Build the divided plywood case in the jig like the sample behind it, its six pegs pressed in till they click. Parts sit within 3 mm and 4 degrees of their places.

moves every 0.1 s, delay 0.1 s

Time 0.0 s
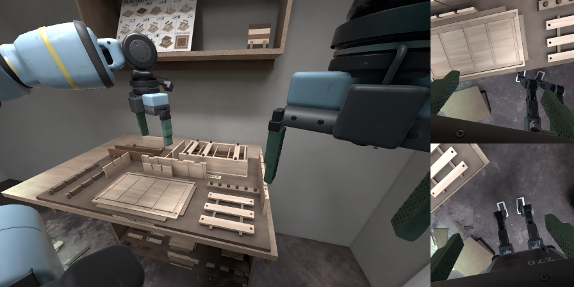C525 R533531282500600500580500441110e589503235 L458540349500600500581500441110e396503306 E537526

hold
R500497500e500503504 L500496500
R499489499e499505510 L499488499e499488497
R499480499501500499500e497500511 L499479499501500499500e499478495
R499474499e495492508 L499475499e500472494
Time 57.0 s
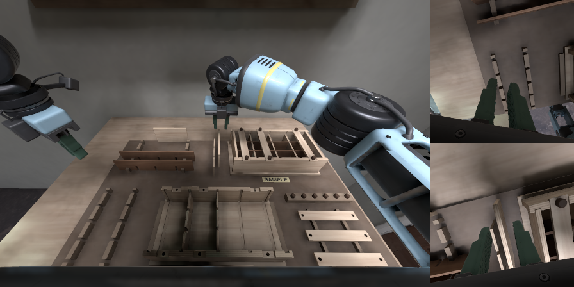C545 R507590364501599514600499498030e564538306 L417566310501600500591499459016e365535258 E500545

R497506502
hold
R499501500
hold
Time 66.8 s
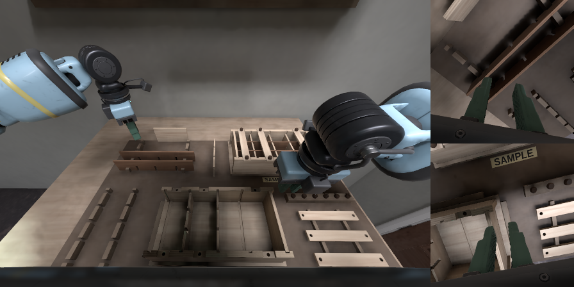C545 R547584296500599511600500500018e626536280 L434579342501600499554498416030e388538287 E500545

R548483513496500500500e526498465 L523518544500522500500e544505524
R549483513496500500500e521499467 L522515542501521500500
R548485513496500500500 L520514537501518500500
R547486513497499499500 L516512530501515500500
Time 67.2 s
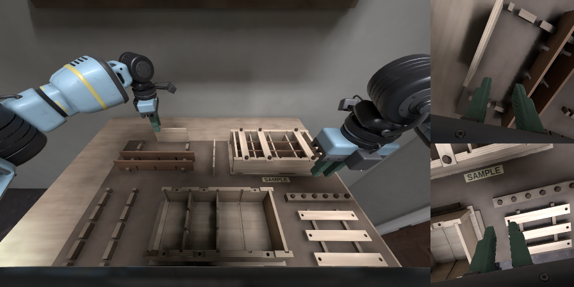C545 R569574302500600505600500500018e637535265 L446587364501600498519498402030e408540298 E500545

R541487511497499499500 L511508521501510500500
R533489509 L506505513501506501500
R522492506499500499500 L502502507501503501500
R514496504499500499500
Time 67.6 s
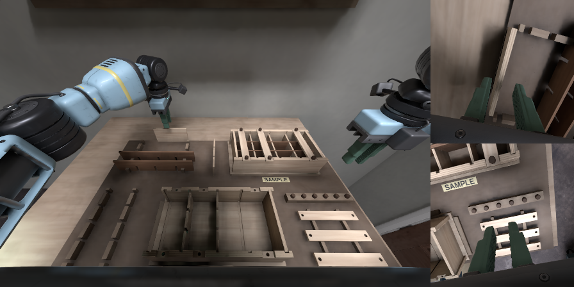C545 R586569307500600501600500501018e641536257 L451591373500600499504499400030e422542303 E500545

R507498502
hold
hold
hold
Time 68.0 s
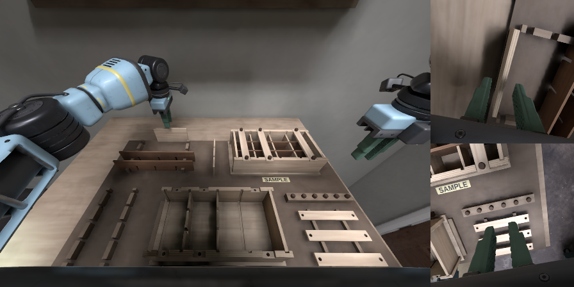C545 R591567309501600500600499501018e642536256 L451591374500600499502499400030e423542303 E500545

L500505499
L500511498500500499500
L500519498
L500522499
L500520500
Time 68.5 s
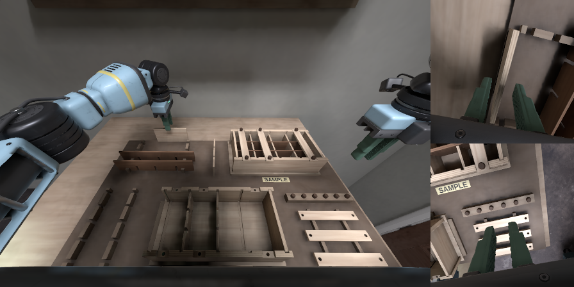C545 R591567309501600500600499501018e642536256 L451596374501600499502499400030e422544303 E500545

L500514500
hold
L500502500
hold
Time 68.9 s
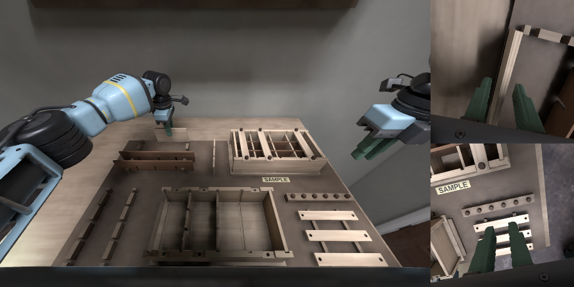C545 R591567309501600500600499501018e642536256 L451602373500600499502499400030e421548303 E500545

hold
hold
L500500500500500500470
hold
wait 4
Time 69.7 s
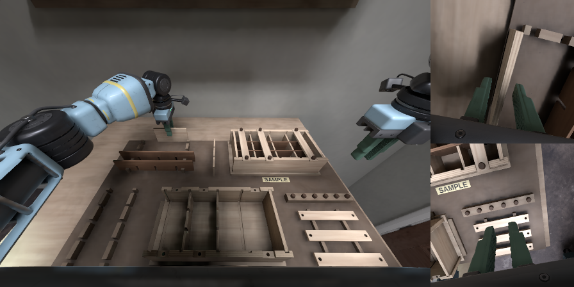C545 R591567309501600500600499501018e642536256 L451602374500600499502499400026e422548303 E500545

hold
hold
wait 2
L500495500
L500489500
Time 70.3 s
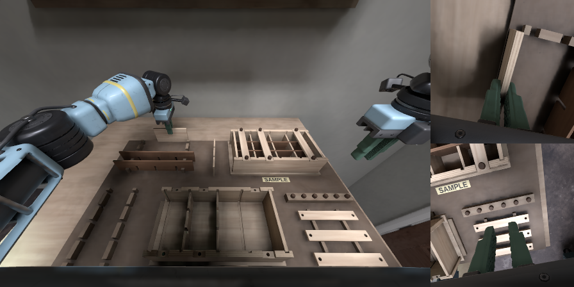C545 R591567309501600500600499501018e642536256 L451602374500600499502499400007e422548303 E500545

L500479499
L500473497500499500500
L501469491500496500500e490482498
L502469483499492500500
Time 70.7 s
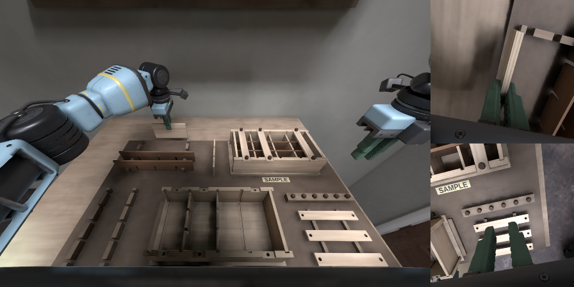C545 R591567309501600500600499501018e642536256 L451594373500600500502500400007e421544303 E500545

L504473473499486500500
L506480464500482499500
L506487456500479499500
L507492451499476500500e469498486
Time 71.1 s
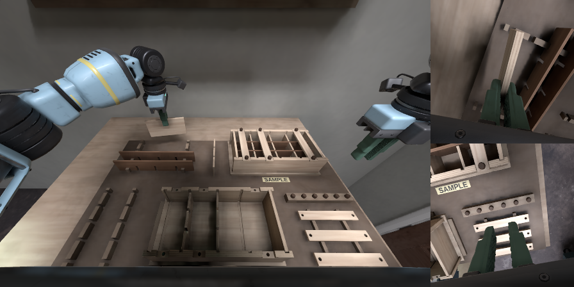C545 R591567309501600500600499501018e642536256 L453582362501600500522500402007e410539299 E500545

L508494449499474500500e472497486
L509493449499474499500e476498487
L508494449499474499500e481499489
L508493449499474500500e483497489
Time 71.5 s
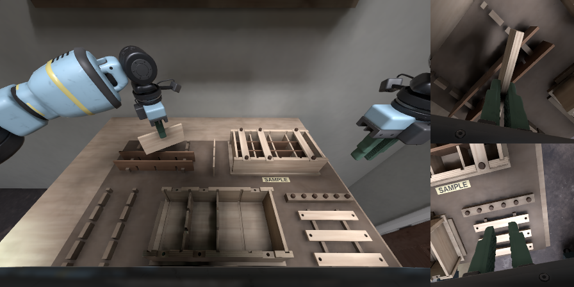C545 R591567309501600500600499501018e642536256 L457579341500600500556500417007e398538293 E500545

L508494448499474500500e485496490
L508493449499474499500e488495491
L508493449499474499500e491495493
L508493449499475500500e494493495
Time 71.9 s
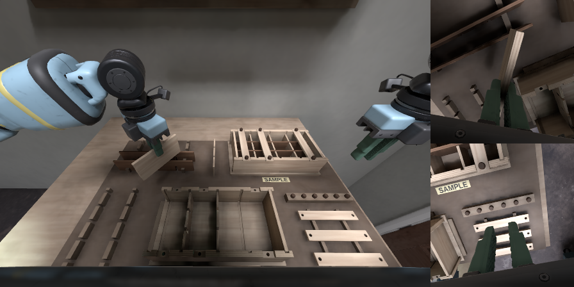C545 R591567309501600500600499501018e642536256 L460576319500600500583500445007e391536289 E500545

L508494449499475500500e496490496
L508495451499475500500e498488497
L507500457499478500500
L506505465499482499500
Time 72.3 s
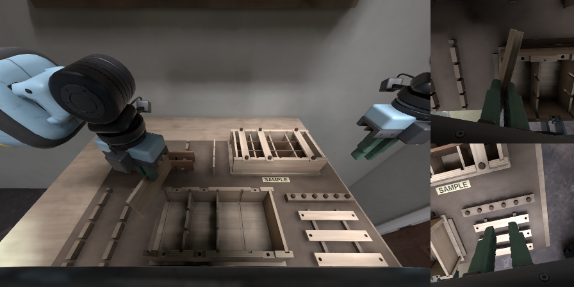C545 R591567309501600500600499501018e642536256 L464573297500600501598500480007e389532287 E500545

L504508474499487499500
L503510483499491500500
L502510491
L501508497
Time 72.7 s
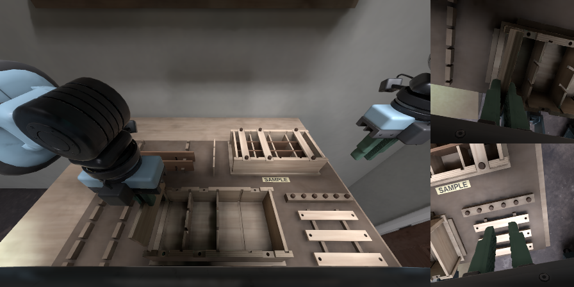C545 R591567309501600500600499501018e642536256 L466576285500600500600500501007e390531287 E500545

L500505500
hold
hold
hold
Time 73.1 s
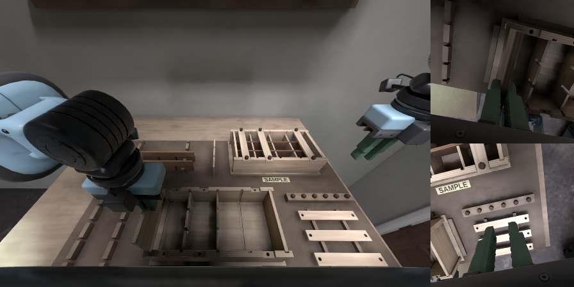C545 R591567309501600500600499501018e642536256 L466579284500600500600500501007e390533287 E500545

hold
L501501500
L501502500
L501503499
L500504499
L500504500
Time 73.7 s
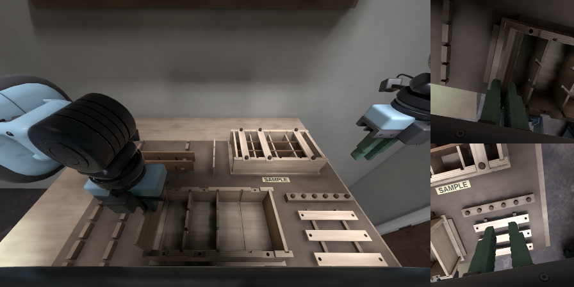C545 R591567309501600500600499501018e642536256 L466580284500600500600500501007e390533288 E500545

L500503501
hold
hold
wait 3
L500506500
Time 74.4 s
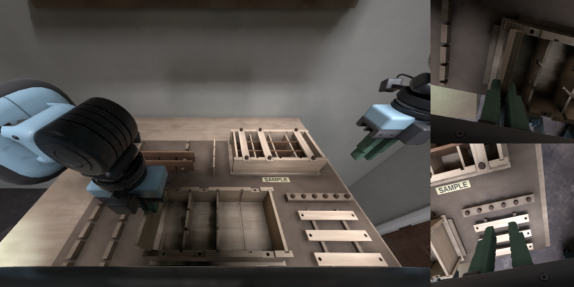C545 R591567309501600500600499501018e642536256 L466581284500600500600500501007e390534288 E500545

L500512500
L500519499
L500524499
L500525500
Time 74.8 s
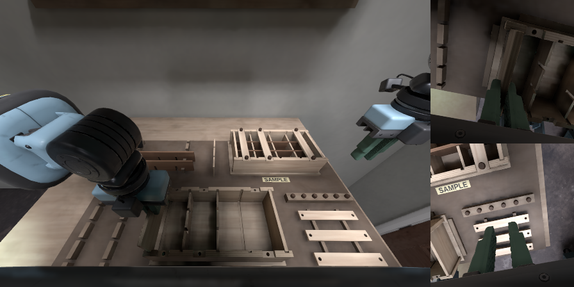C545 R591567309501600500600499501018e642536256 L466586284500600500600500501007e390537288 E500545

L500523500
L501517500
L501511499
L501508499
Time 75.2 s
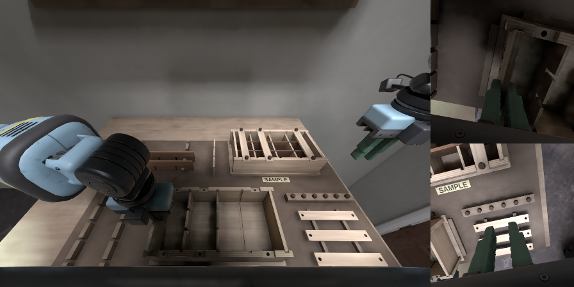C545 R591567309501600500600499501018e642536256 L466596284500600500600500502007e390543288 E500545

L500507500e500501500
L500506500
R500500500 L501505500
L501503500
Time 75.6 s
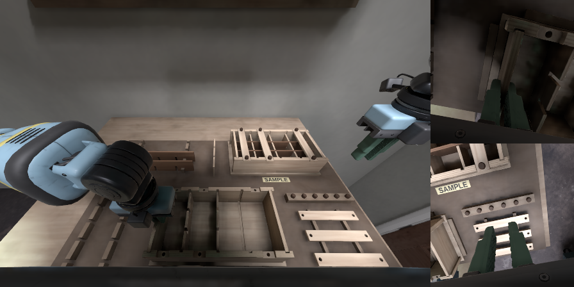C545 R591567308501600500600499501018e642536256 L466599284500600500600500502007e390544288 E500545

hold
hold
L501501499500500499500
hold
hold
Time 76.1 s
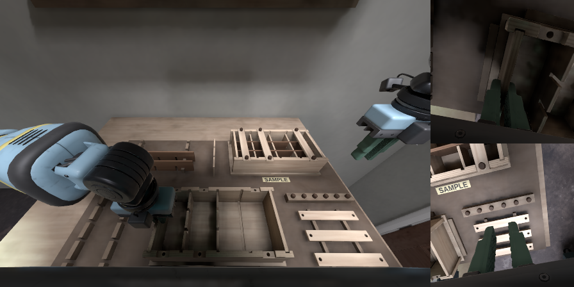C545 R591567309501600500600499501018e642536256 L466600284499600500600501502007e390544288 E500545

hold
R496502502500500500510 L501501500500500499511
R489504504
R480506508 L500499500
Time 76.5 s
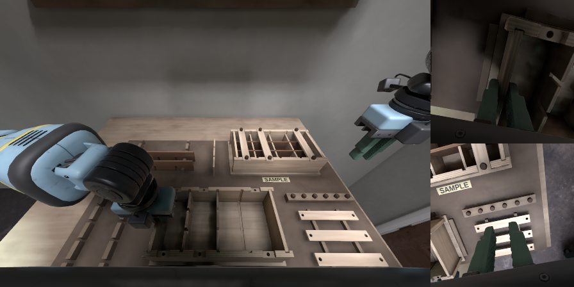C545 R590568309501600500600499501026e642536257 L466600284500600500600500502018e390545288 E500545

R472508512e488497523 L499497500
R464512515500501500500e483496529 L499491500
R457514517e478497534 L499483500
R454515518 L498475502500501500500
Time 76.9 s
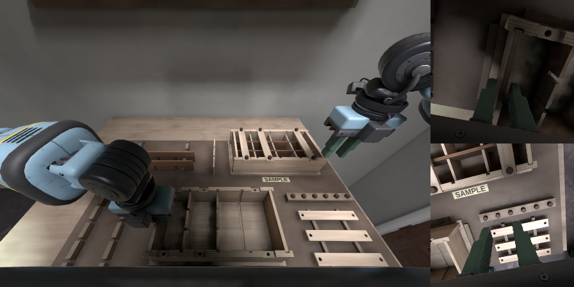C545 R576572315501600500600499500028e636535267 L466597284500600500600500502018e389544288 E500545

R453516518 L495470504
R453515518 L488468507500503501500
R453515519 L481469510500505501500
R452515519 L472474514500507500500
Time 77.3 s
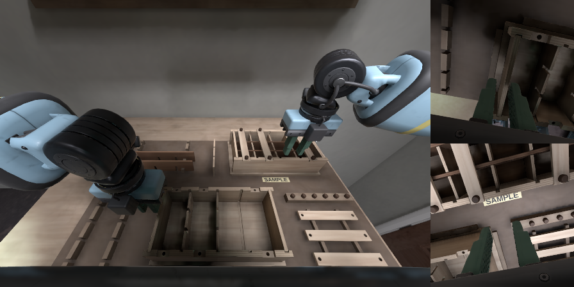C545 R555579322501600500600499500028e623536283 L462584286500600500600500498018e387537286 E500545

R452515518e462502528 L465480518500508500500
R453515518500501500500e461502525 L460485520500510500500
R453515519e458504523 L458486522500511500500
R453516519 L457487522500511501500
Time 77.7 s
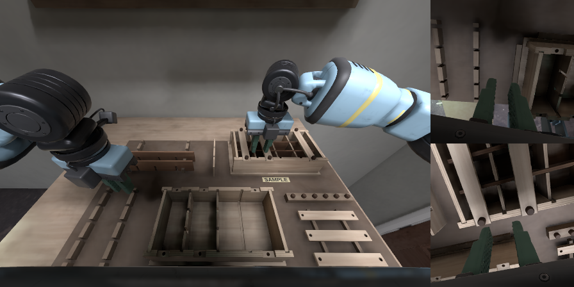C545 R535586330501600499600499499028e606537296 L446575294501600500599499485018e376535274 E500545

R453515519 L457487523500510501500
R454515518 L458487522500510500500
R456515517 L460488521500510500500
R462513515 L465490518500509501500
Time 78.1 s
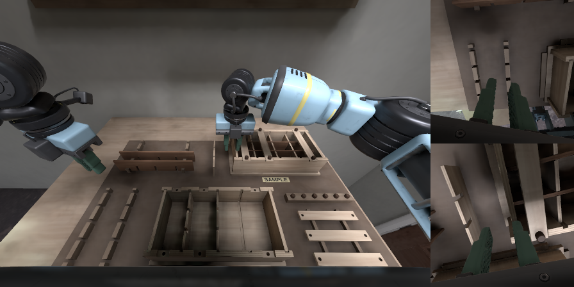C545 R514593338501600499600499499028e585540304 L427569303501600500595499470018e367536262 E500545

R469510513 L472492514500507501500
R479507509 L481494510501505501500
R487504505 L489496506501503500500
R494501503 L495498503
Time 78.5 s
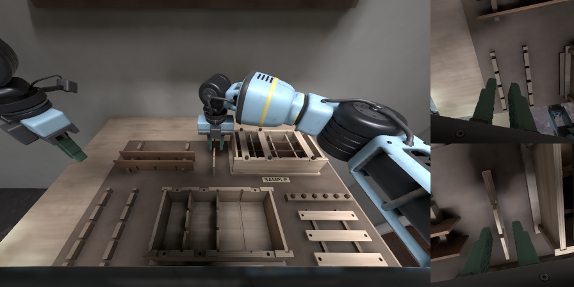C545 R502597343501600499600499499028e570543306 L416566308501600500592499460018e365537258 E500545

R498500501
L500500500500500501500
L501500500
hold
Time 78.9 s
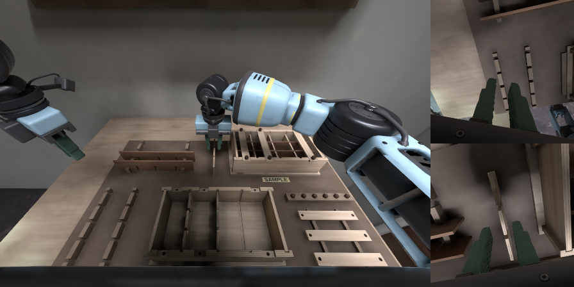C545 R500597343501600500600499500028e568543306 L415566309500600500592500460018e365537257 E500545

hold
R500505500
R500512500
R501520500
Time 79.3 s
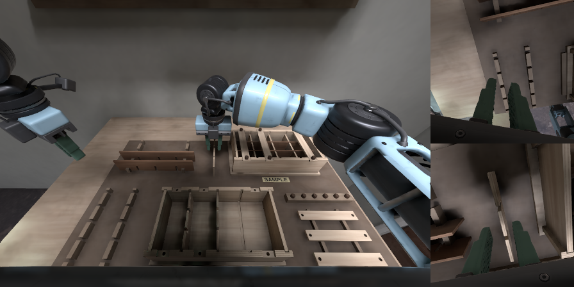C545 R501599343501600500600499500028e568543306 L416566309500600500592500460018e365537258 E500545

R501523500
R500520500
R500514501
R500508500
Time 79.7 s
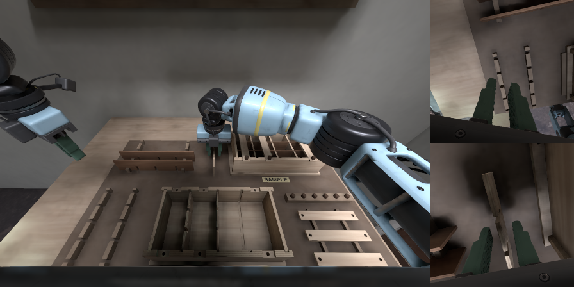C545 R501607343501600500600499500028e568548306 L416566309500600500592500460018e365537258 E500545

hold
R500500500
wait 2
R500500500500500500472
hold
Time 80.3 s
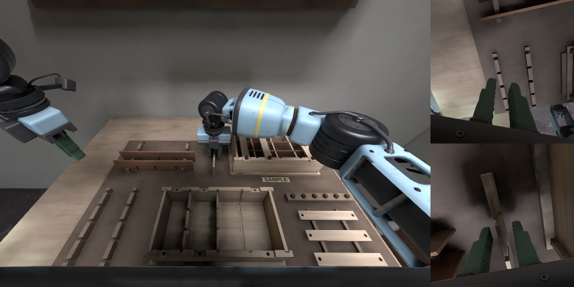C545 R501609343501600500600499500028e568549306 L416566309500600500592500460018e365537258 E500545

hold
hold
hold
hold
hold
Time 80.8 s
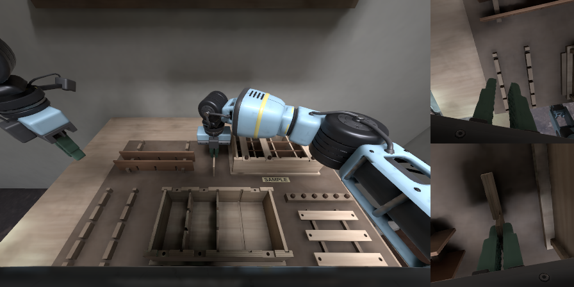C545 R501609343501600500600499500005e568549306 L416566309500600500592500460018e365537258 E500545

hold
R500494500
R500486500
R500476500
R500467499
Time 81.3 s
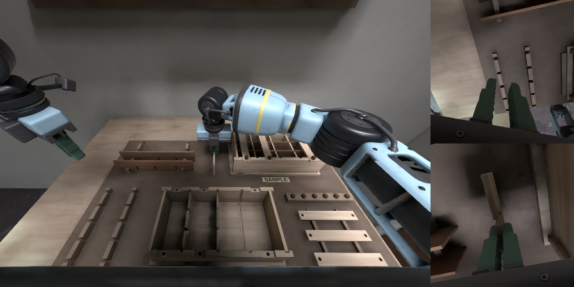C545 R501605343501600500600499500005e568547306 L416566309500600500592500460018e365537258 E500545

R501460495
R503458490
R506465481
R509475471
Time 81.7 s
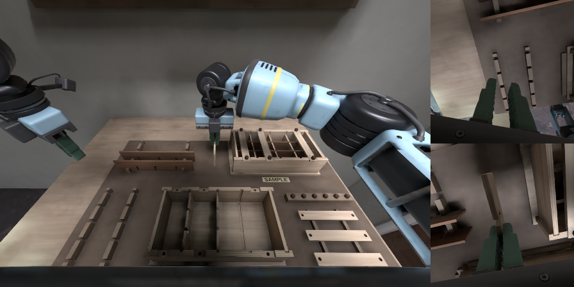C545 R502587340501600500600499499005e570539306 L416566309500600500592500460018e365537258 E500545

R513486461
R516494454
R517498449e530496494
R517499447
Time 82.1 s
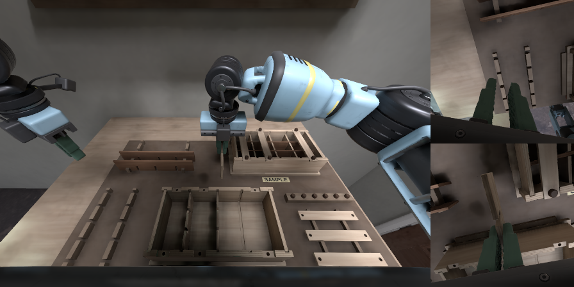C545 R508582322500600501600500500005e581536304 L416566309500600500592500460018e365537258 E500545

R517500447
R517501448499499500500
R517502449
R516503453
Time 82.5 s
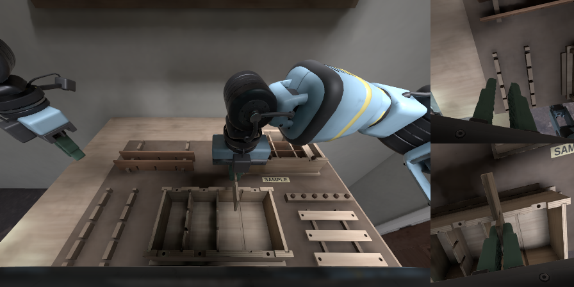C545 R516582300500600501600500500005e591535301 L416566309500600500592500460018e365537258 E500545

R512505462
R508507471
R505507483
R503506492
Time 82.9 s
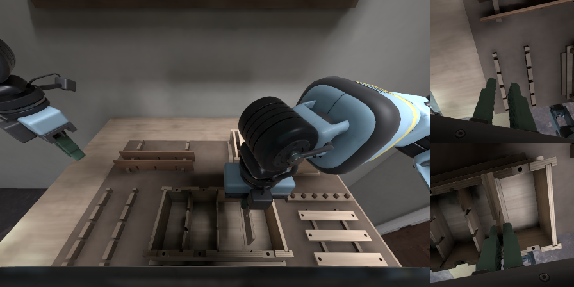C545 R521584284500600500600500500005e596535300 L416566309500600500592500460018e365537258 E500545

R501504497
hold
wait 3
R500501500
R500503500
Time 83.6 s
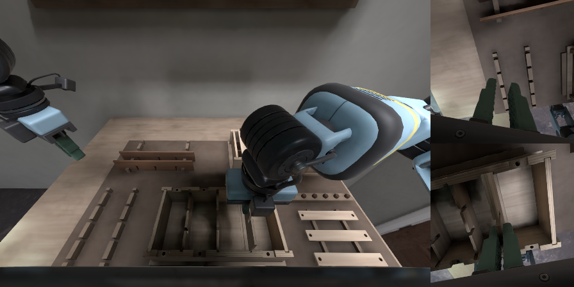C545 R521585283500600500600500500005e596537300 L416566309500600500592500460018e365537258 E500545

R500504500
R500505500e501499500
R501504500 Le499497498
R500503500
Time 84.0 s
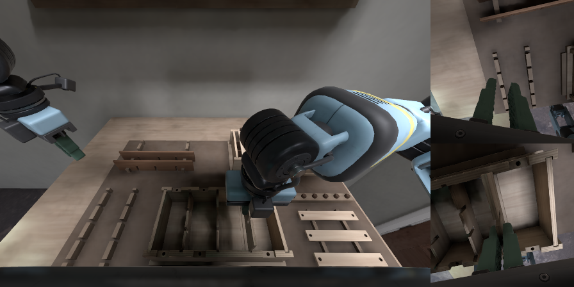C545 R521586283500600500600500501005e596537300 L416566309500600500592500460018e365537257 E500545

hold
hold
hold
hold
hold
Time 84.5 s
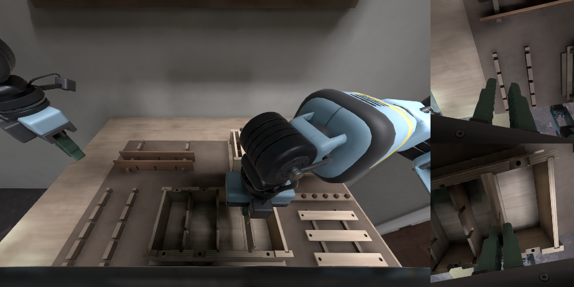C545 R521587283500600500600500500005e597537300 L416566309500600500592500460018e365536257 E500545

R500506500
R500513501
R500520501
R500525500
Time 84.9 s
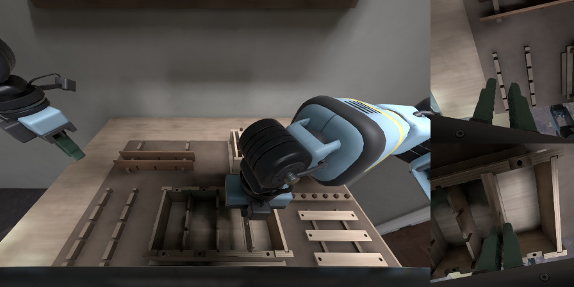C545 R521591283500600500600500500005e597539300 L416566309500600500592500460018e365536257 E500545

R500526500
R500523500500499500500
R500517500
R500511500
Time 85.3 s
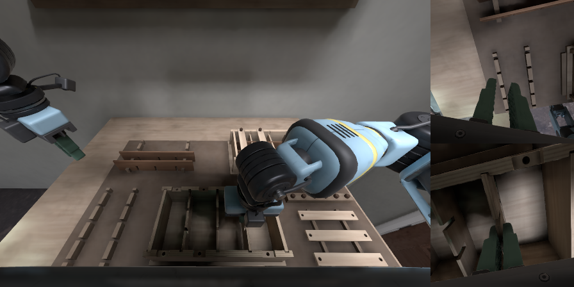C545 R521601283500600499600500501005e597546300 L416566309500600500592500460018e365536257 E500545

R500508501
R500506501
R500506501
R500506500
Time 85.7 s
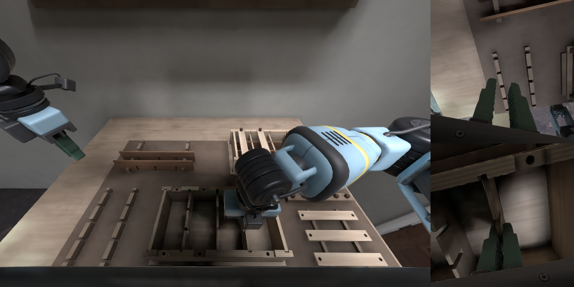C545 R521605283500600499600500501005e597548300 L416566309500600500592500460018e365536257 E500545

hold
R500503501
hold
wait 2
R501503501500500500537 L502503504500503500510
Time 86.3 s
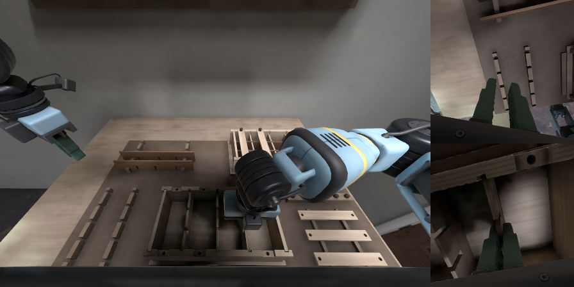C545 R521606283500600500600500501005e597549300 L416566309500600500592500460018e365536257 E500545

L505507508500507500500
R500501500 L509512514500513500500
R500496500 L513516520500519500500
R500488500 L517522526500524500500
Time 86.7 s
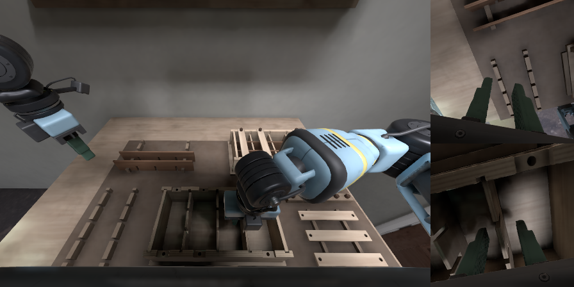C545 R521606283500600500600500501042e597549300 L418570313500600500585500447028e366537260 E500545

R501481500 L520527531500529500500
R503473500500503500500 L522529533500532500500
R508470500500506500500 L522529534500532500500e521508527
R518474501500512500500 L522528534501532499500e522507526
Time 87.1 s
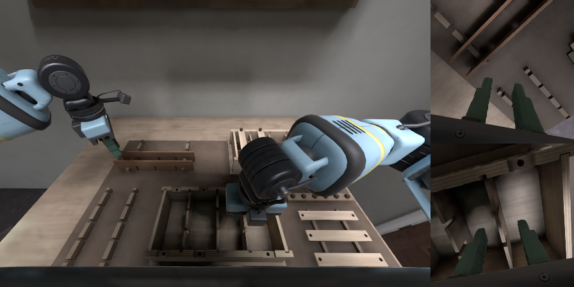C545 R522598283500600500600500500042e598545300 L426580325500600499559499419028e374541272 E500545

R528482502500519500500e530486485 L521527533501531499500
R538493503500527500500 L518525528500526500500
R546501505500532500500 L515518523501521500500
R550508507500534500500 L510513515501515500500
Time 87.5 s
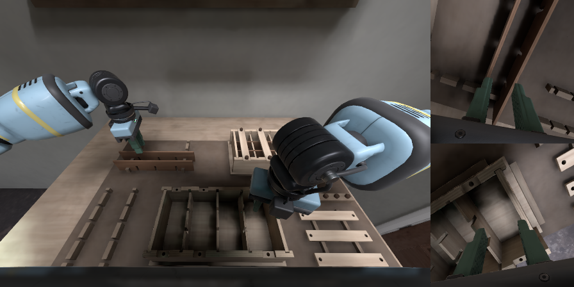C545 R536590284500600500594500466042e610539293 L435592340501600498514498401028e384544283 E500545

R551509509500536500500 L506508509501509500500
R551509508500536500500 L503504504
R552510507500536500500e539503448 L501501502500501500500
R552510503500536499500e535501446
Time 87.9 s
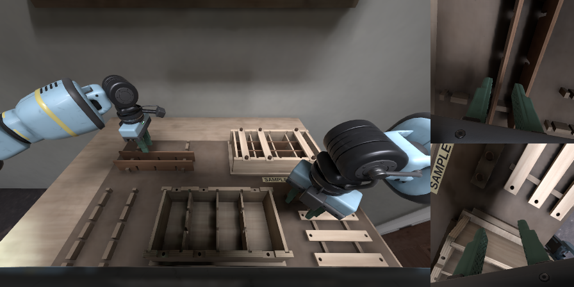C545 R559594288500600500563500422042e632542274 L438596344501600499502499400028e387546286 E500545

R551510500500535499500
R545513500500531500500
R537516503500526500500
R527516503500519499500
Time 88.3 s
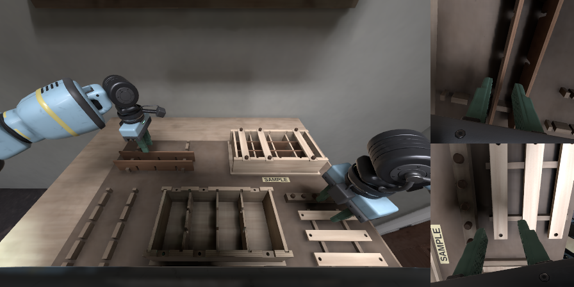C545 R579600289500600500517500401042e644544251 L438596344501600499502499400028e388546287 E500545

R518516502500512499500
R509513501500506500500
R503510501
R500505501
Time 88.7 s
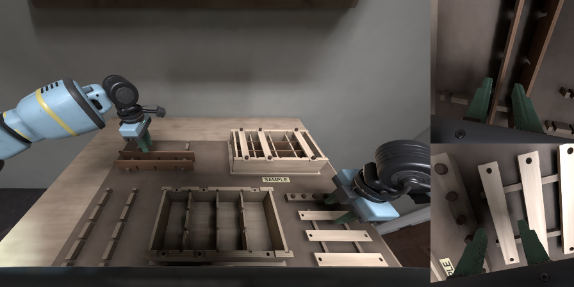C545 R586606290500600499501499400042e647545243 L438596344501600499502499400028e388546286 E500545

hold
hold
hold
L500505500
L500512500
